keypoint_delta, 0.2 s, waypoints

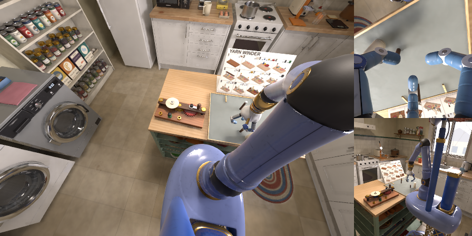R 355 589 302, -1 100 1, -41 -2 91, 44, tips 0 -30 133, 26 15 132, -26 15 132. Base. Camera 712, 0 87 50, 100 0 0

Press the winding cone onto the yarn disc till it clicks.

R552510472502500500502501500t500500500i500500500m500500500 B500500500
